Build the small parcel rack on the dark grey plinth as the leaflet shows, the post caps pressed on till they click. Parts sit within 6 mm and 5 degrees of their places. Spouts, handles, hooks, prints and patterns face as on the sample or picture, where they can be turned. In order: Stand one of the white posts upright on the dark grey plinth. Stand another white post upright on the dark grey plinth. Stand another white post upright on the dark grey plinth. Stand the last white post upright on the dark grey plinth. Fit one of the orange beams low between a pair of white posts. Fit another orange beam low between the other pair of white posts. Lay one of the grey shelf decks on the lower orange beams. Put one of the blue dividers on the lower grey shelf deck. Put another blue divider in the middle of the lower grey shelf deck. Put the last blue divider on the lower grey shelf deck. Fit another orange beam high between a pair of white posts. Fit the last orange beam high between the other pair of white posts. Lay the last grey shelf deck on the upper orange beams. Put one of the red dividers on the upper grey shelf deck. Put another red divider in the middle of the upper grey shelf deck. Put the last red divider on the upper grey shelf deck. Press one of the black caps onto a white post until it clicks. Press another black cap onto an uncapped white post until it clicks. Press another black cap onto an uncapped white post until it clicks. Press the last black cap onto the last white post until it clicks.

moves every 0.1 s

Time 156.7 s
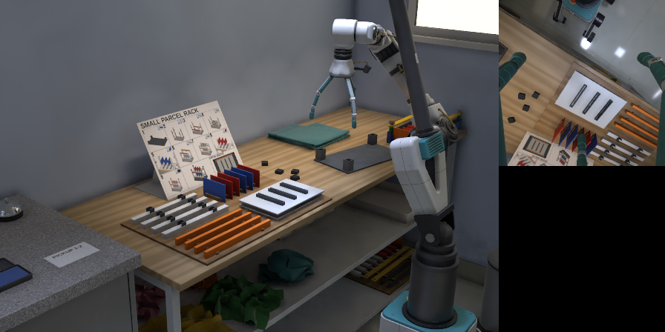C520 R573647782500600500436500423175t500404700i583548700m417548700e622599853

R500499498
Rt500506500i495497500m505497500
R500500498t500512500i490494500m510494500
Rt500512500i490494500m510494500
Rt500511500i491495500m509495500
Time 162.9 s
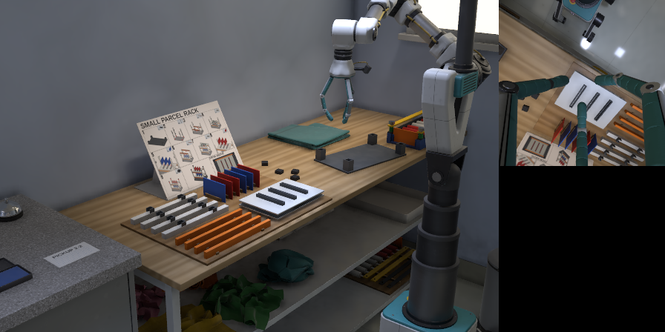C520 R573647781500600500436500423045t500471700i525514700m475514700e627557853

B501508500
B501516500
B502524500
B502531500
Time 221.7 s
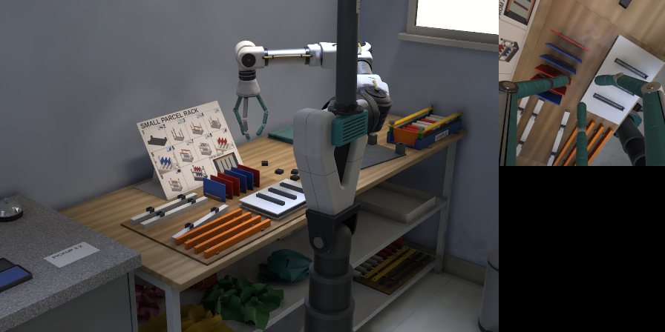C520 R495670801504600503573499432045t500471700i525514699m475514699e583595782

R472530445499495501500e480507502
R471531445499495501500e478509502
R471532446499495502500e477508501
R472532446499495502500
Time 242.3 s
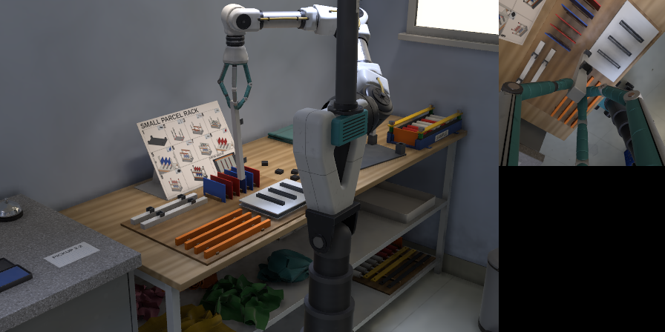C520 R485634771501600500582500443011t500479698i499506698m493505695e576567772

hold
B499497500
B497490500
R502498499500500501500 B494480500
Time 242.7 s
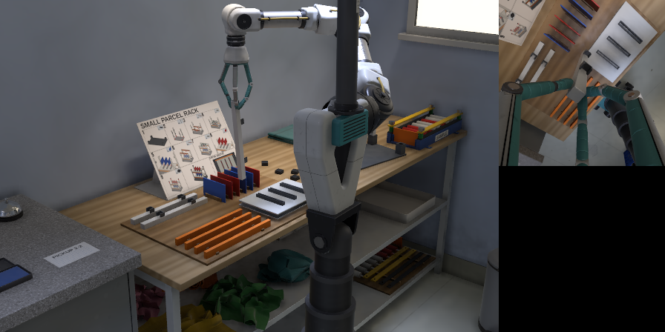C520 R486634771501600501582500443011t500479698i499506698m493505695e578567773

R504499501 B490469500
B486459500
B484451500
B482445500
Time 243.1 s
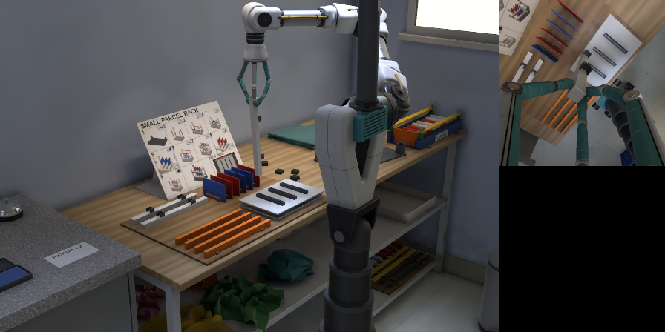C520 R504634782500600500582500443011t500479698i499506698m493505695e594568782

B480441500
B479438501
B479437500
B479437500
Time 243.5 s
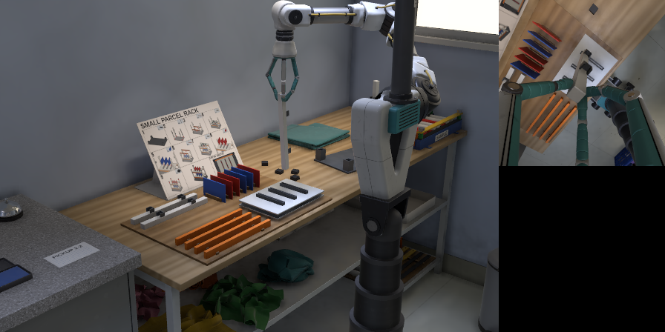C520 R528634798500600500582500443011t500479698i499506698m493505695e617568797

B480439500
B481443500
B483450500
B486457500
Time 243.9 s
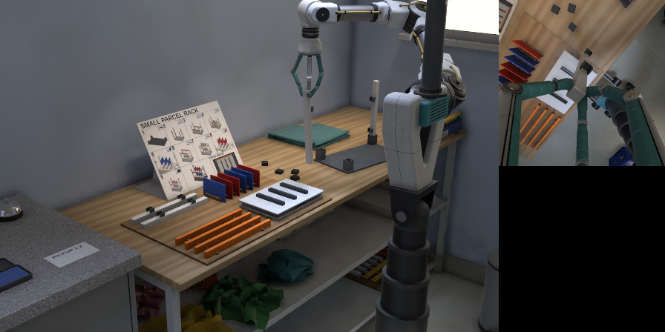C520 R550634811500600500582500443011t500479698i499506698m493505695e639567810

B489466500
B492475500
B495486500
hold
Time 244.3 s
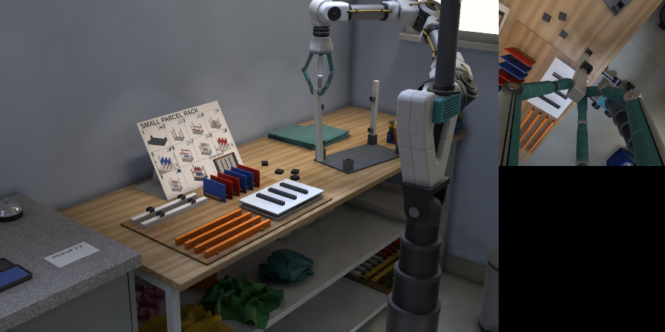C520 R558634816500600500582500443011t500479698i499506698m493505695e648567816

hold
hold
hold
hold
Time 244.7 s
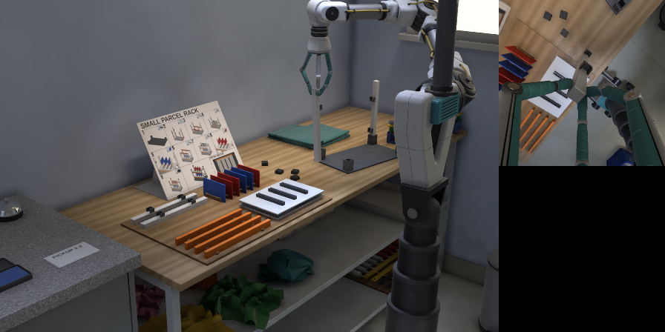C520 R556634814500600500582500443011t500479698i499506698m493505695e648567816

hold
hold
hold
hold
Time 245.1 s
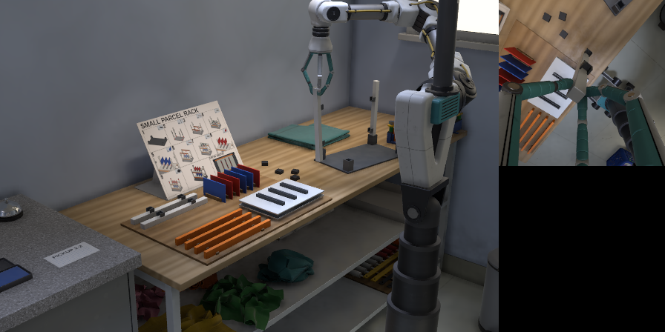C520 R558634816500600500582500443011t500479698i499506698m493505695e649567816

hold
R503498500500502500500
R506497504500506500500
R513497510500511500500
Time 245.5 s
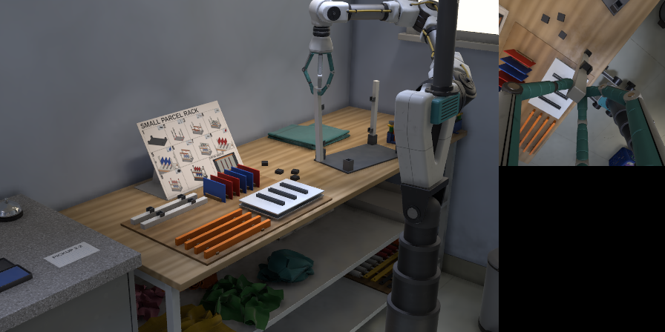C520 R559634817500600500580500440011t500479698i499506698m493505695e650568817

R518496515500516501500
R522496519500521501500
R525496521500523501500e526505501
R526496522500524500500
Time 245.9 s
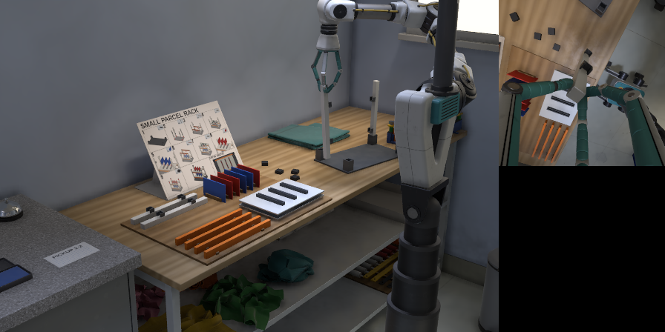C520 R566633824499600500563501423011t500479698i499506698m493505695e657569817

R526495522500525500500
R526496522500525501500
R526496522500525501500
R526496522500524501500e524509500
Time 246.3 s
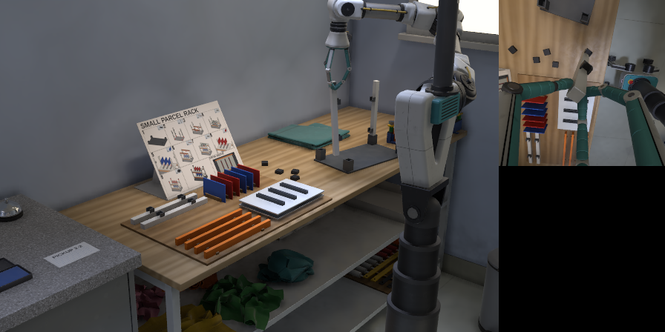C520 R575632832497600500538501408011t500479698i499506698m493505695e665572817

R526496522500524500500e523508499
R526496522501524500500e522508499
R526496522501525500500e522510499
R526496522501525501500e521510499
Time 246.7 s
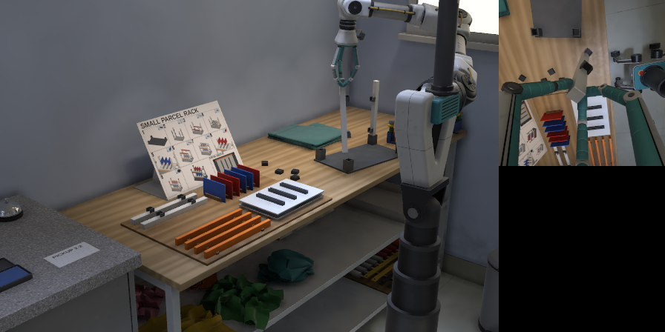C520 R582632839497600501514501401011t500479698i499506698m493505695e673574817

R526496522500525501500e520509498
R526496521500524501500
R525496521501524501500
R525497522501524501500
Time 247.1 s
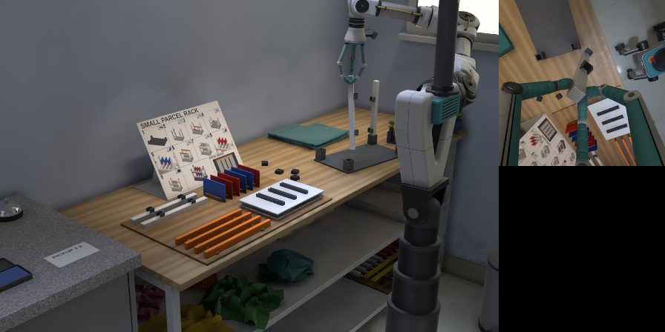C520 R592631848495600502482501402011t500479698i499506698m493505695e679577816

R525497522501525500500
R526497522501525500500
R526497521501525500500
R526496521501524501500e514509498
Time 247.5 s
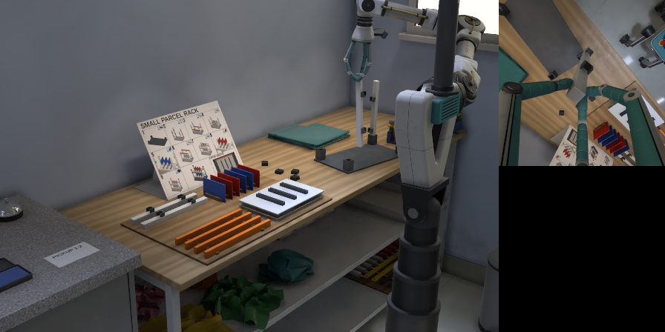C520 R601631856496600504454502411011t500479698i499506698m493505695e684581816

R526496522501524501500e514508497
R526497522501524501500e511507498
R525497522501525500500e509512500
R525498522501525500500e508515501
